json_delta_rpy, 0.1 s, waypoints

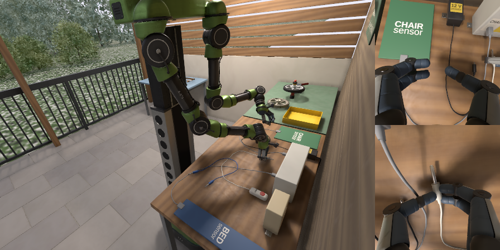R 434 193 808, 17 0 -98, -2 -100 -1, 5, tips 0 -10 127, 12 11 131, -12 12 131. L 390 418 926, 59 -1 -81, -2 -100 0, 26, tips 0 22 129, 12 -21 131, -12 -21 130. Base. Camera 634 -726 1574, -57 65 -50, 78 61 -9

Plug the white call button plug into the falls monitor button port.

{"right": {"position": {"x": 0.7, "y": -32.4, "z": 54.4}, "rotation": {"roll": -0.5, "pitch": -0.5, "yaw": 0.2}, "grip": 0.00, "thumb": {"thumb_x": 0.0, "thumb_y": 12.4, "thumb_z": -7.6}, "index": {"index_x": 0.0, "index_y": -13.0, "index_z": -8.1}, "middle": {"middle_x": 0.0, "middle_y": -13.1, "middle_z": -7.4}}, "left": {"position": {"x": -0.1, "y": -0.4, "z": 0.2}, "thumb": {"thumb_x": 0.0, "thumb_y": -0.4, "thumb_z": -0.1}, "index": {"index_x": 0.0, "index_y": -0.5, "index_z": -0.1}, "middle": {"middle_x": 0.0, "middle_y": -0.6, "middle_z": -0.2}}, "base": {"forward": 0.3, "left": 0.0, "turn_left": 0.0}}
